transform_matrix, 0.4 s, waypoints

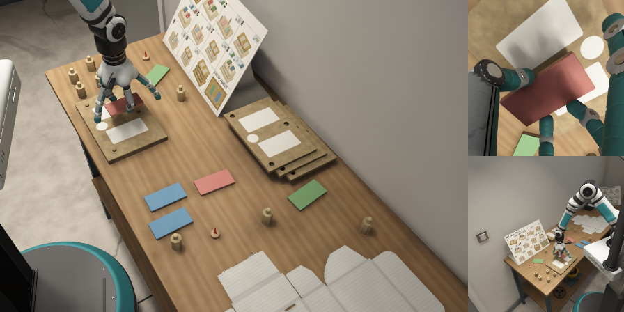R 384 285 81, 1 0 -100, -38 93 -1, 52, tips 0 -34 146, 90 -29 145, 19 28 146, -20 28 145, -90 -29 145. Base. Camera 492 -687 984, 14 62 -77, 98 -18 4
matrix: -0.925 -0.379 0.005 0.384 -0.379 0.925 -0.004 0.285 -0.003 -0.006 -1.000 0.081; gripper: 0.052; thumb: 0.000 -0.034 0.146; index: 0.090 -0.029 0.145; middle: 0.019 0.028 0.146; ring: -0.020 0.028 0.145; little: -0.090 -0.029 0.145
base: 0.000 0.000 0.000

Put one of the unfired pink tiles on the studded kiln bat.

matrix: -0.925 -0.380 -0.001 0.341 -0.380 0.925 0.000 0.328 0.001 0.001 -1.000 0.069; gripper: 0.037; thumb: 0.000 -0.024 0.143; index: 0.089 -0.029 0.145; middle: 0.017 0.020 0.143; ring: -0.017 0.021 0.143; little: -0.089 -0.029 0.146
